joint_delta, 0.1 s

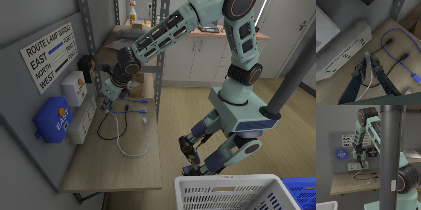R joints -25 36 -21 94 -13 31 55, 656 16 967, 39 -26 -88, -57 -82 -1, 15. Torso joints 355. Base. Camera 548 580 1426, -17 -76 -62, -98 16 7

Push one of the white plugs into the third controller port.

R583464570547498437358485 B500500500
